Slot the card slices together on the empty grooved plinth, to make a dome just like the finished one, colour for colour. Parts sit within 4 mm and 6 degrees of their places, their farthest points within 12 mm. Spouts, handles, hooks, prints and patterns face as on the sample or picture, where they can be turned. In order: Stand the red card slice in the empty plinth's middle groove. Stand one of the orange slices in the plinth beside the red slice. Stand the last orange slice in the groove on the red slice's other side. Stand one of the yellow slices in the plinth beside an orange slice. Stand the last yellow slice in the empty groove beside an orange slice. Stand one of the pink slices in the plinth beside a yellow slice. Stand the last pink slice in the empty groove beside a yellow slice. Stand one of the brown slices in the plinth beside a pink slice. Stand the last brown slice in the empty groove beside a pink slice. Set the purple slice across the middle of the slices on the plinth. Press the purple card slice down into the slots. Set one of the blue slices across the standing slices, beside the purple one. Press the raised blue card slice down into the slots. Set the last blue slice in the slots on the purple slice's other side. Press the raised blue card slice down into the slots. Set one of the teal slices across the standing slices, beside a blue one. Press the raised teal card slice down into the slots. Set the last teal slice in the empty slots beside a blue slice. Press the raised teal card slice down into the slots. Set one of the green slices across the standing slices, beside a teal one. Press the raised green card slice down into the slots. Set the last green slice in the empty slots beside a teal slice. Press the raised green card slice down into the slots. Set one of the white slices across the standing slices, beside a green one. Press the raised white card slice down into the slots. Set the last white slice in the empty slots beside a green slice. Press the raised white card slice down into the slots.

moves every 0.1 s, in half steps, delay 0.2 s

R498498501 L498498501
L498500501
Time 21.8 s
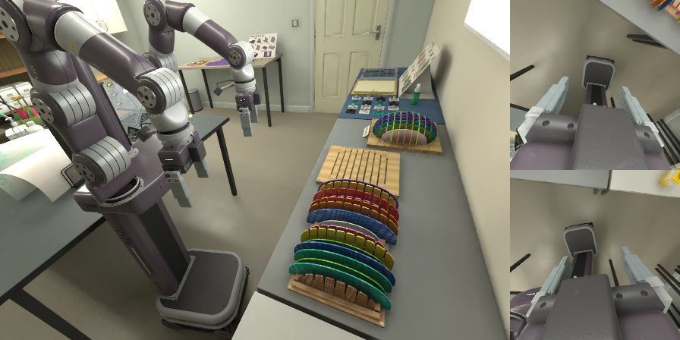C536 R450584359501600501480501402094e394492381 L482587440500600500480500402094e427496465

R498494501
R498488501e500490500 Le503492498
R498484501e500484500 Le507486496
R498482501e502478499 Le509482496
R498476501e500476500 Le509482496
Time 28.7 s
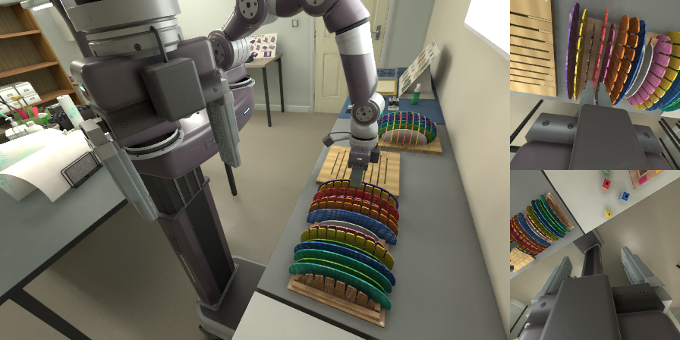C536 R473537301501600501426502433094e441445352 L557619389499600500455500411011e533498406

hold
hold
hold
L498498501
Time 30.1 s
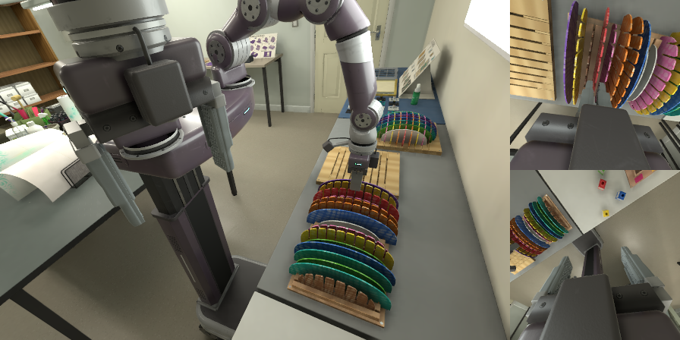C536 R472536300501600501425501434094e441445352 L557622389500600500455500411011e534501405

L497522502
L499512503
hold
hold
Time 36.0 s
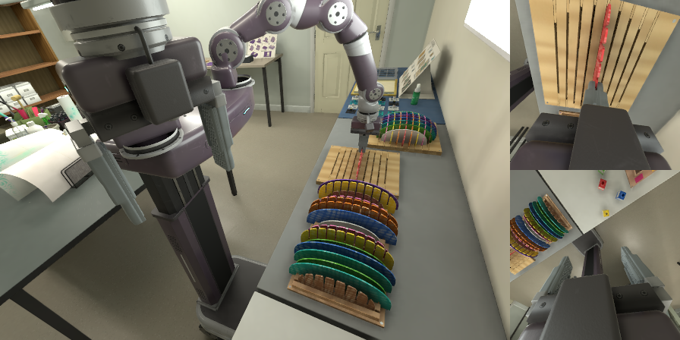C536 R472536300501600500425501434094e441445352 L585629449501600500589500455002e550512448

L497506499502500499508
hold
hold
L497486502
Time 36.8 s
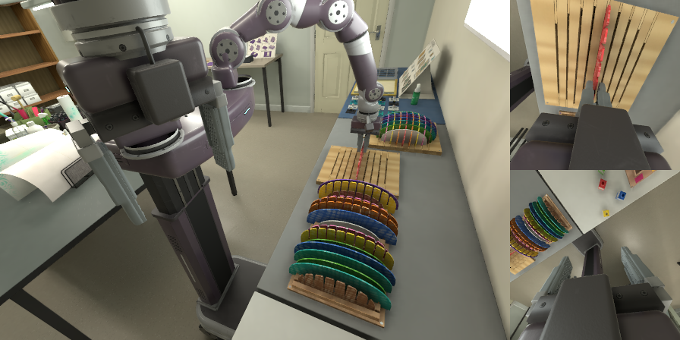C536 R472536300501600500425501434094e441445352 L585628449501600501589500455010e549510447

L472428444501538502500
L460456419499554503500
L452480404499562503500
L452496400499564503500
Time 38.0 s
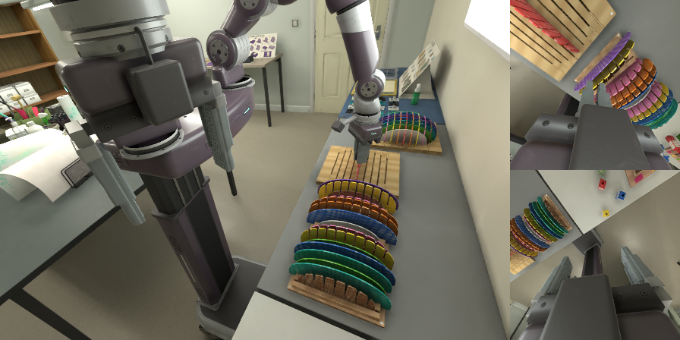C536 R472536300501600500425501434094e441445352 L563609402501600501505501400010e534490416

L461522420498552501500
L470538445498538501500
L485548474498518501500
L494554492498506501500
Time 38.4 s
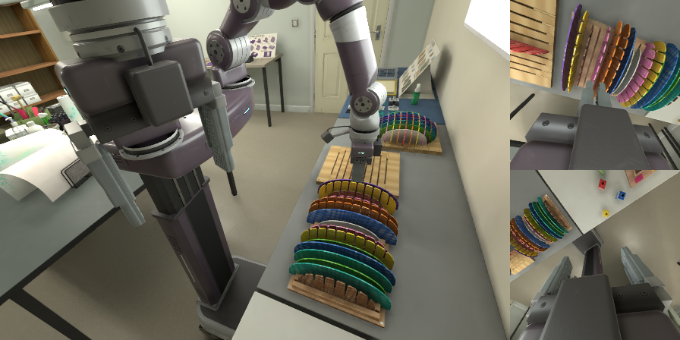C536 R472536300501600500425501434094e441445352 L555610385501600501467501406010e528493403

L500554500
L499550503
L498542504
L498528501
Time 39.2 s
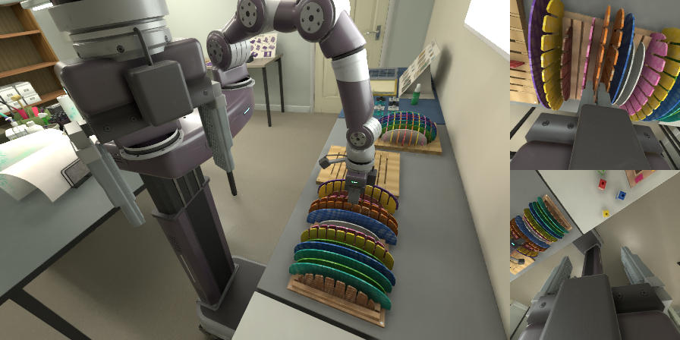C536 R472536300501600501425501434094e441445352 L553629379500600500455500411010e530509398

hold
L499498503
L501498504
hold
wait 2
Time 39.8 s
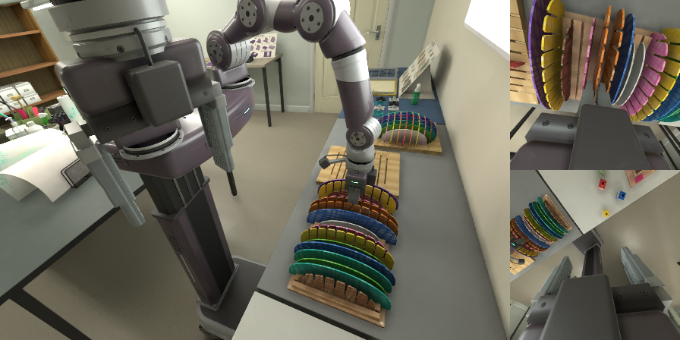C536 R472536300501600501425501434094e441445352 L553629380500600500455500411010e530509398

L498498501500500500490
hold
hold
hold
L499488503
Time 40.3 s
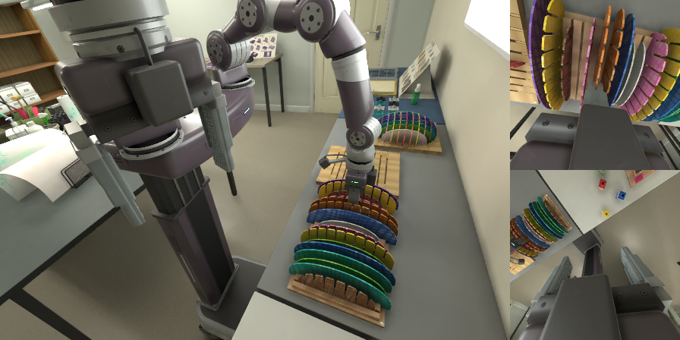C536 R472536300501600501425501434094e441445352 L553629380500600500455500411002e530509398

L499472503
L499446503
L497416502
L498396504
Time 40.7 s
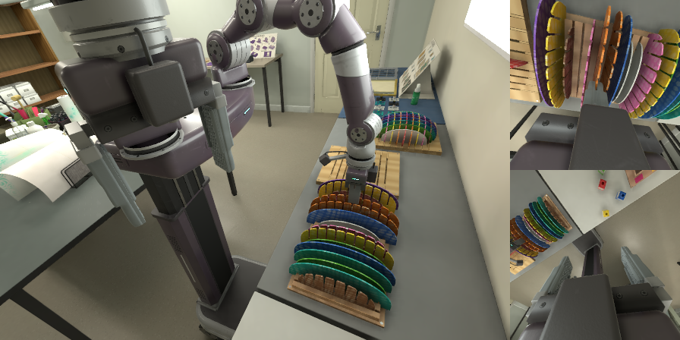C536 R472536300501600501425501434094e441445352 L553625380500600500455500411002e530506399

L498390504
L510404522500486500500
L528428553500466500500
L544460579500448500500
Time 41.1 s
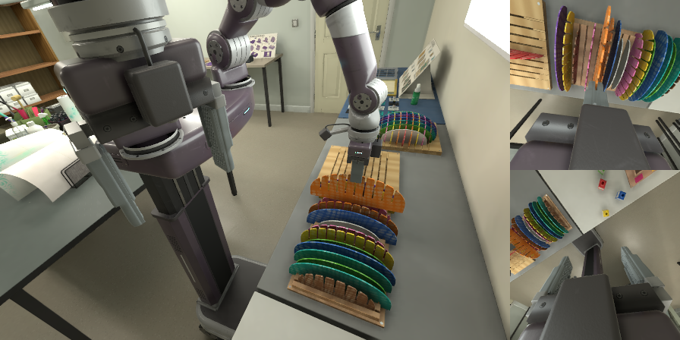C536 R472536300501600501425501434094e441445352 L553607380500600500455500411002e525490403

L553484592500440500500
L553496600502436499500
L553500600502434499500
L551498598502434499500
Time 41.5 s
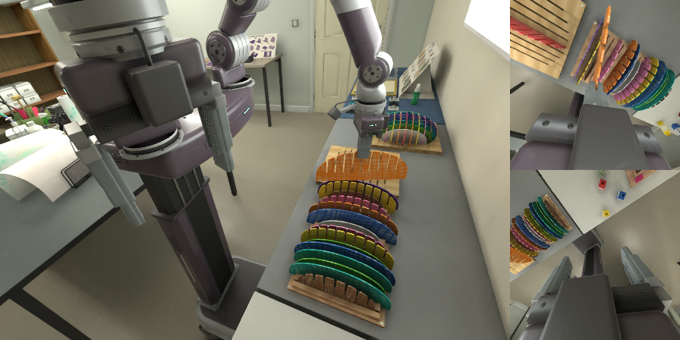C536 R472536300501600501425501434094e441445352 L562597396500600499492499400002e528482413

L554498599502434499500
L553500597502436499500
L553502600502434499500
L553506597501436497500
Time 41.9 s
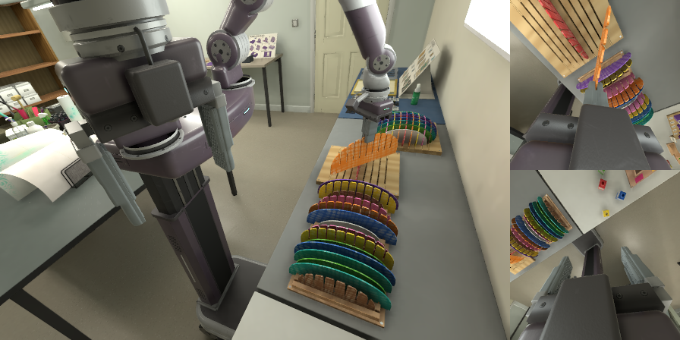C536 R472536300501600501425501434094e441445352 L572597414501600500532500405002e534482426

L552516595501436497500
L549534590502440499500
L543556582502446499500
L533578560502460496500
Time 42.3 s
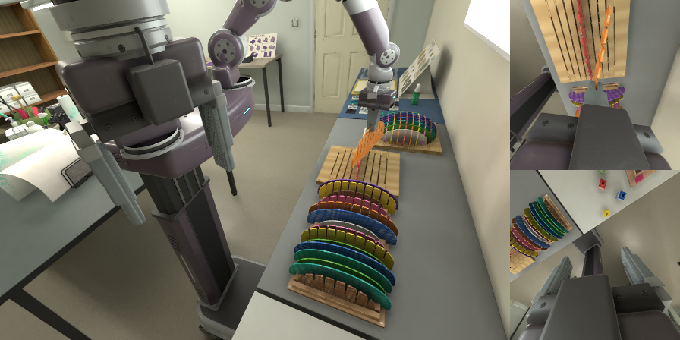C536 R472536300501600501425501434094e441445352 L583599433501600500571500430002e540487438

L516596535502478496500
L504592514502492499500
L499568503
L497540499
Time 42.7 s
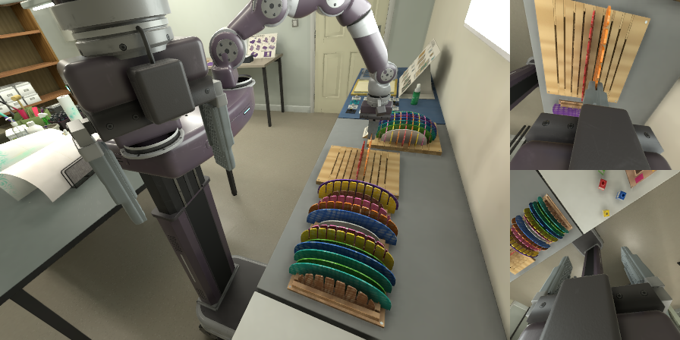C536 R472536300501600500425501434094e441445352 L590617446500600502589500454002e547502445

hold
L496502501
hold
hold
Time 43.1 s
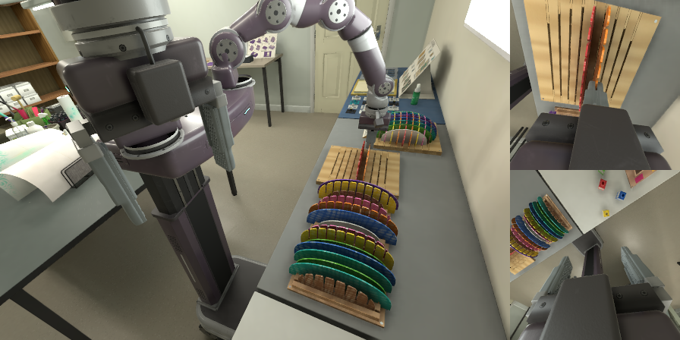C536 R472536300501600500425501434094e441445352 L590624446501600502589500454002e549510446

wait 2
L499498498
hold
L497498499
hold
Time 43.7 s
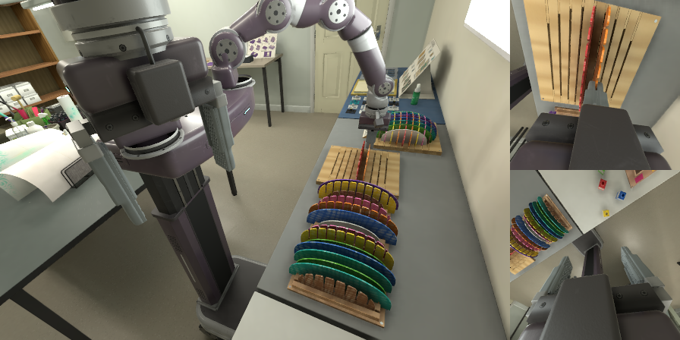C536 R472536300501600500425501434094e441445352 L591624446501600502589500454002e549510446

hold
L497506499
L497514499
L496514498
L496508498
L496506498
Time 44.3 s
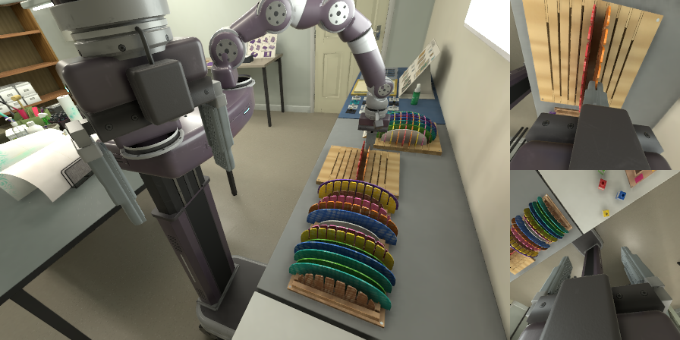C536 R472536300501600500425501434094e441445352 L590626446500600502589500454002e550512445

L497508499
L498510501
L499512503
L499514503
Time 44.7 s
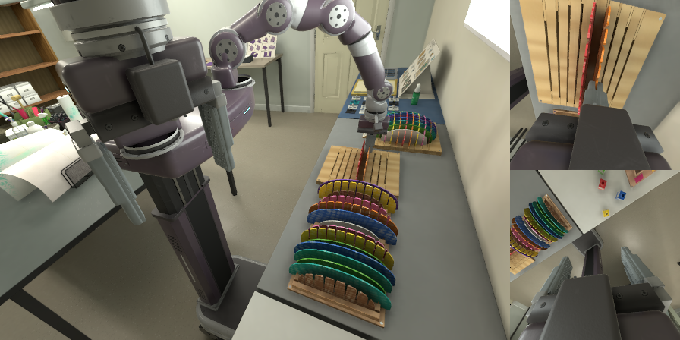C536 R472536300501600500425501434094e441445352 L590628446501600502589500454002e550513445

L499510503
L497508502
hold
hold
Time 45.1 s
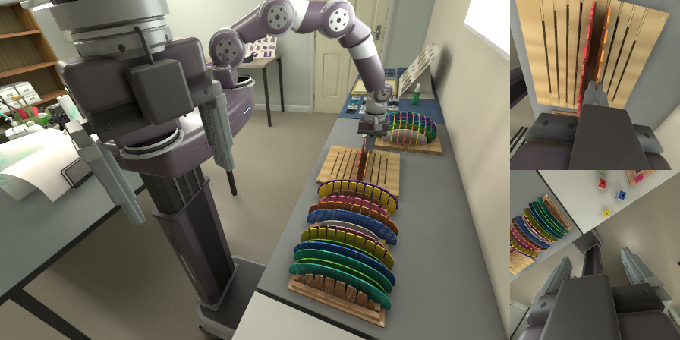C536 R472536300501600500425501434094e441445352 L590629446500600501589500454002e550515446

L497506499502498499510
L497506499502498499508
L497506499502500499500
hold
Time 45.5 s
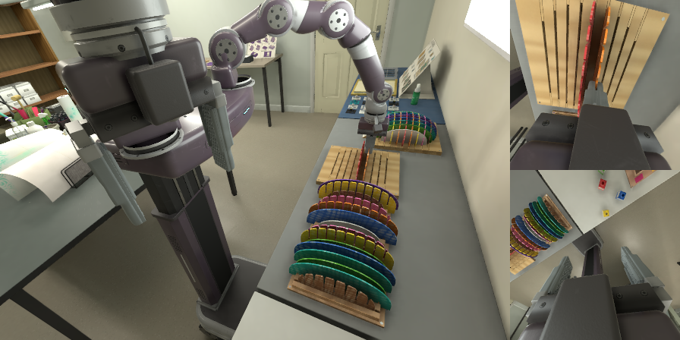C536 R472536300501600500425501434094e441445352 L590629446500600501589500454002e550515446

L497494502
L497480502
Re500500500 L498460501e502462499
L499430498
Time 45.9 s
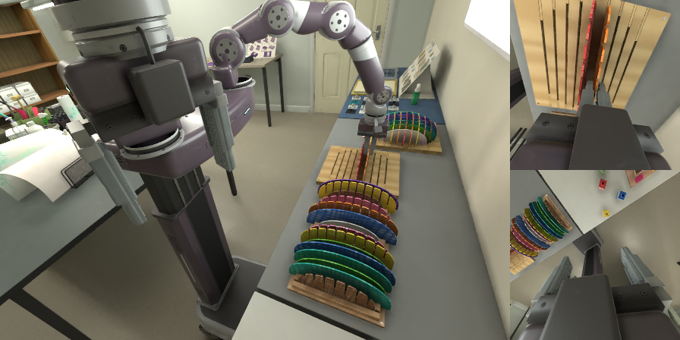C536 R472536300501600500425501434094e441445352 L590630446501600502589500455010e550516446

L494408492500506500500
L479410468500520500500
L465424441500536500500
L454452420501550502500
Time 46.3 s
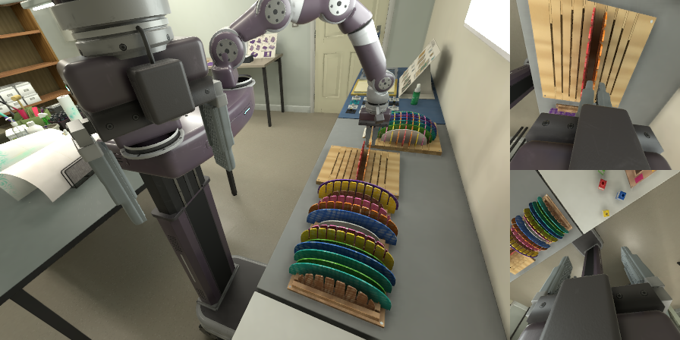C536 R472536300501600500425501434094e441445352 L590618446501600502588500453010e549504445

L447476408499558503500
L445492404499560503500
L444498405499560503500
L445498404498562501500
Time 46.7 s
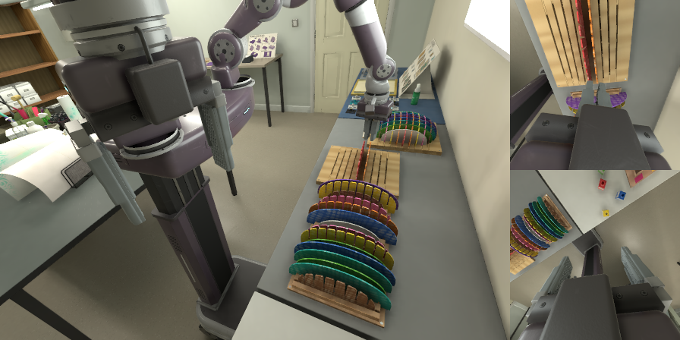C536 R472536300501600500425501434094e441445352 L583607433502600502572500431010e543491435

L441500402498562501500
L442498404498562501500
L441498402499562503500
L444500403499562503500
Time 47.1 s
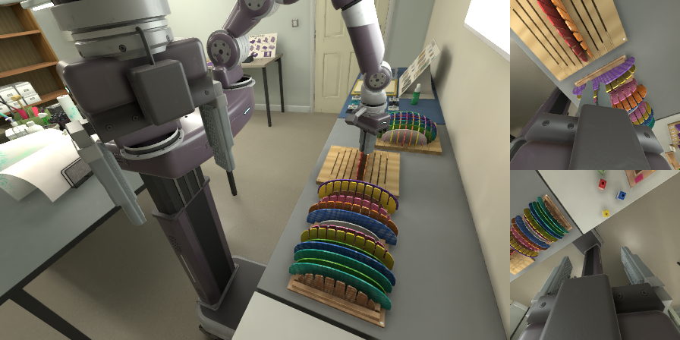C536 R472536300500600500425501434094e441445352 L570607411502600501532500405010e537489422

L444502403498562501500
L445506407498560501500
L448512415498556501500
L461528435499542503500
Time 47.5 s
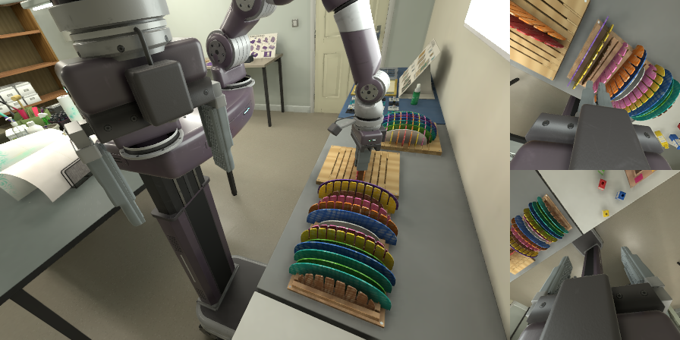C536 R472536300501600500425501434094e441445352 L559607391501600501488501401010e530489409

L473544456498530501500
L484552477498516501500
L494554492
L497554499
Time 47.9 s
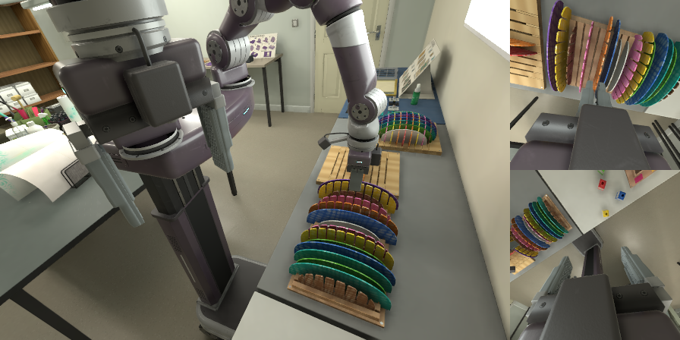C536 R472536300501600501425501434094e441445352 L551612376501600501457501410010e525494399

L497552502
L498544504
L499536503
L499520503
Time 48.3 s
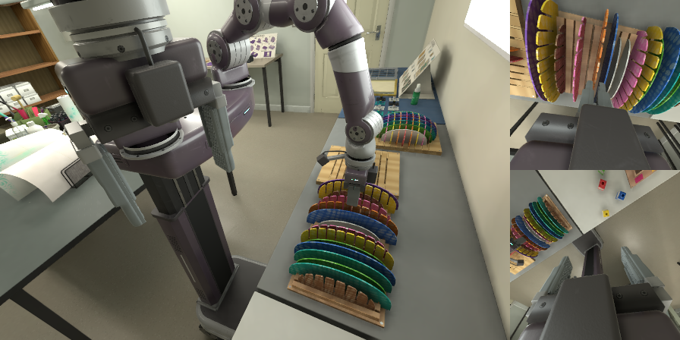C536 R472536300501600501425501434094e441445352 L550624375500600501455500411010e527504396

hold
hold
L498498501
hold
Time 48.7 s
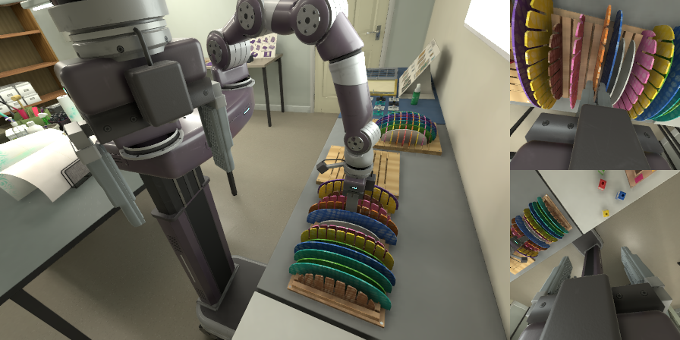C536 R472536300501600501425501434094e441445352 L550629375500600500455500411010e528509395

L500498500500502500490
hold
L499498503
hold
L499488503
